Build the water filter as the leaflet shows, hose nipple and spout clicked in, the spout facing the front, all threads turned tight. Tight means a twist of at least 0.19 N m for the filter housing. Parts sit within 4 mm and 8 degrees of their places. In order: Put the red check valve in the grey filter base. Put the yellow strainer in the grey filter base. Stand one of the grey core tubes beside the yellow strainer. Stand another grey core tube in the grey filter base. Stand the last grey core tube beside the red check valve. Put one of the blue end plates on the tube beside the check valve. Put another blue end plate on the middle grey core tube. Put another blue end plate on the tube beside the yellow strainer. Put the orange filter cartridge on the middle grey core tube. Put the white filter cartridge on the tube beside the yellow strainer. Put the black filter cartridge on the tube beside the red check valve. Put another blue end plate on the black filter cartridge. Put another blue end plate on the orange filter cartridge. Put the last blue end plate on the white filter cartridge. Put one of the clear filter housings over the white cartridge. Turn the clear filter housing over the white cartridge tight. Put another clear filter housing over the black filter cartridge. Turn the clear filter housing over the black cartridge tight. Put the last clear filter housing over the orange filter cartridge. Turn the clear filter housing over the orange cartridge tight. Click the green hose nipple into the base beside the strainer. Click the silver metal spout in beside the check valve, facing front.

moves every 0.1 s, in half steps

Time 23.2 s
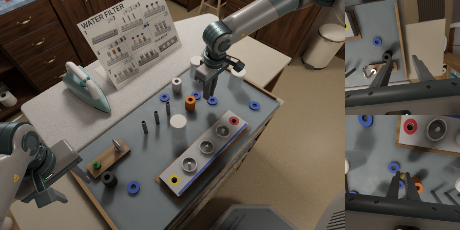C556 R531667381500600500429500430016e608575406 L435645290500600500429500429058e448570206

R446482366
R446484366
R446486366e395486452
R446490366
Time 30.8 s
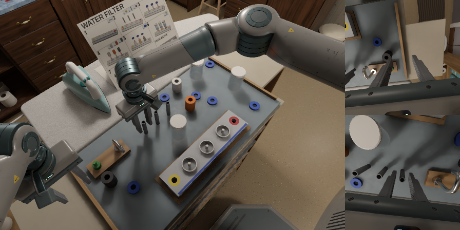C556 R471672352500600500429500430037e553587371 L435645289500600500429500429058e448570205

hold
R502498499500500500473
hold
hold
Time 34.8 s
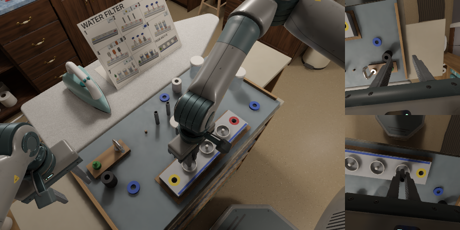C556 R511663316500600500429500430015e563570379 L435645289500600500429500429058e448571206

R504502499
hold
hold
R504500501500500500512
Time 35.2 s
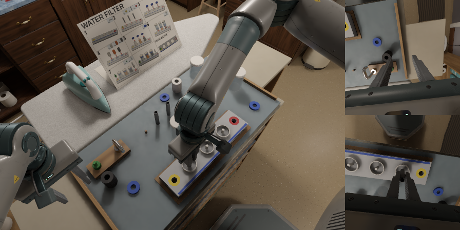C556 R511663316500600500429500430015e563570379 L435645289500600500429500429058e448571206

hold
hold
hold
R502486499
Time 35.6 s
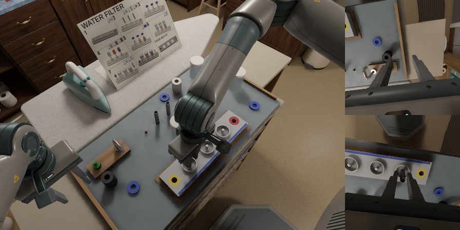C556 R511664316500600500429500430027e563570379 L435645289500600500429500429058e448571206

R502466499
R501438502e509460496
R498410506
R486398527
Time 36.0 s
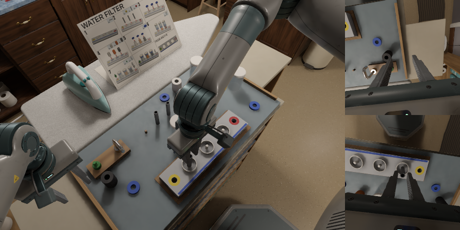C556 R511654317500600500429500430027e565565379 L435645289500600500429500429058e448570206

R467406557
R450430590500500500510
R435462613
R428490625e510524517
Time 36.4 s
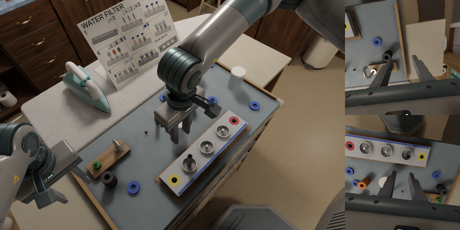C556 R503644330500600500429500430037e569561381 L435645289500600500429500429058e448570206

R426512629e499536512
R427526627e490542506
R429538626
R434548617
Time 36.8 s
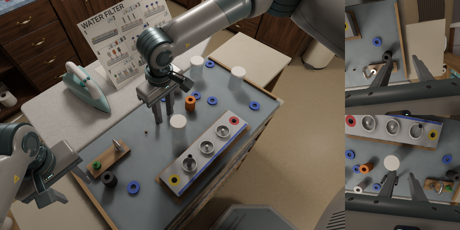C556 R490648349500600499429500430037e569566383 L435645289500600500429500429058e448571205

R442554602
R457554579
R471548552
R486536529
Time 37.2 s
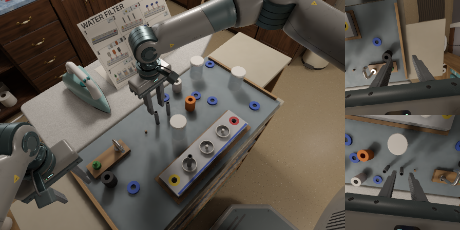C556 R483656362500600500429500430037e565575382 L435645290500600500429500429058e448571205

R494520515
hold
hold
hold
hold
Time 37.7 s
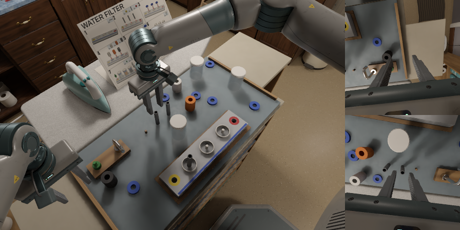C556 R482658363500600500429500430037e565577382 L435645289500600500429500429058e448570205

R502518499
R502538499
R504558499
R504564501
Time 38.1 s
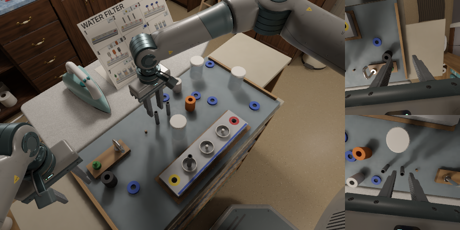C556 R482663363500600500429500430037e564579382 L435645289500600500429500429058e448571205

R504558501
R502544499
R502528499
hold
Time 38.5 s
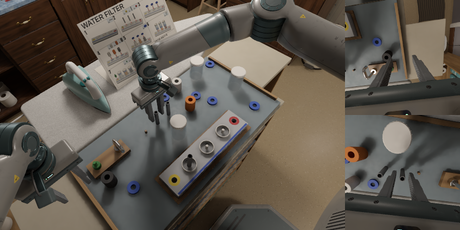C556 R482671363500600500429500430037e564584382 L435645290500600500429500429058e448571205

R502506499
hold
hold
R504498501500500500473
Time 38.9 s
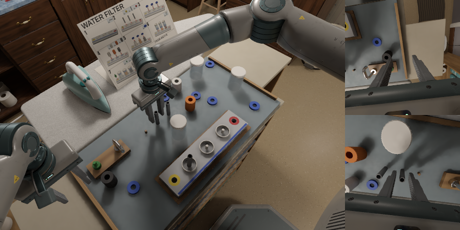C556 R482672363500600500429500430037e564585382 L435645289500600500429500429058e448571205

hold
hold
hold
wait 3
R502484499
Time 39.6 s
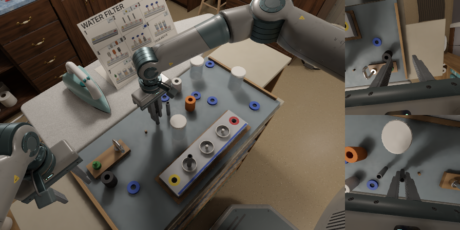C556 R482672363500600500429500430015e564585382 L435645289500600500429500429058e448571205

R502464499
R505434497
R510410494e507444498
R528390483
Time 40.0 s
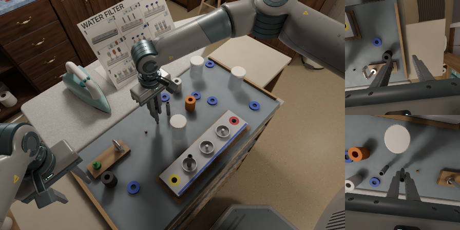C556 R482664363500600500429500430015e564580382 L435645290500600500429500429058e448571205

R546380469
R569388453
R590406438
R605430428
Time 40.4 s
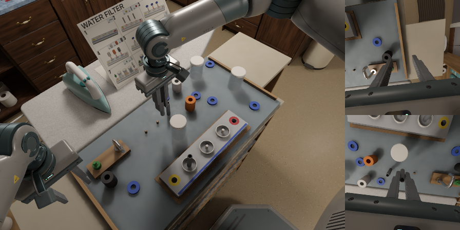C556 R491647357499600501429500430015e571567385 L435645289500600500429500429058e448571205

R616452420
R621476416e551464525
R624498414e544474521
R621524416e534488518
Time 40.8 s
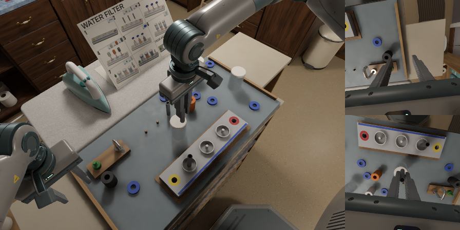C556 R506641346499600501429500430015e580560389 L435645289500600500429500429058e448570205

R616546420e523502515
R595564435
R572574452
R547570467
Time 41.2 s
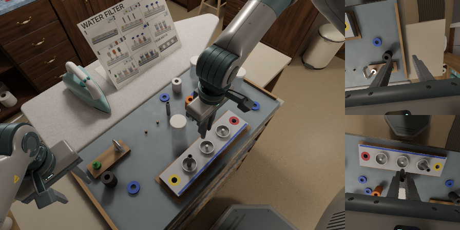C556 R524650334499600501429500430015e583561392 L435645289500600500429500429058e448571205

R526556482
R513534491
hold
hold
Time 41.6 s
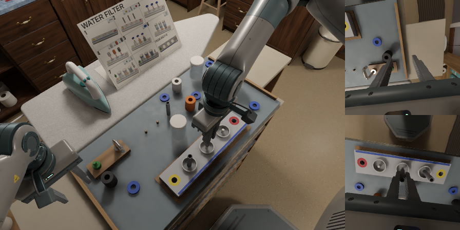C556 R527657332500600500429500430015e582565392 L435645290500600500429500429058e448571206

R504500499
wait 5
R504498501
hold
hold
R502502501
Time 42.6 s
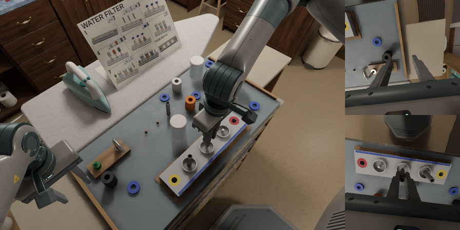C556 R527657332500600500429500430015e582566392 L435645289500600500429500429058e448571205

R502504501
R502508501
R502512499
R502516499
